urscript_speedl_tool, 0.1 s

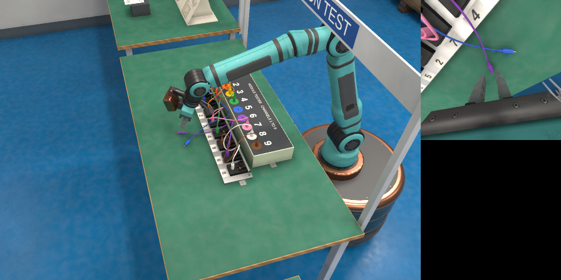R -109 1092 1146, -26 96 6, -23 0 -97, 24. Base. Camera 1962, 0 72 69, 100 0 0

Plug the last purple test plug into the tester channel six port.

speedl(in_tool([0.017, 0.000, 0.078, 0.08, -0.78, 0.09]), a=5)
rq_move(200)
set_base([0.000, 0.000, 0.00])
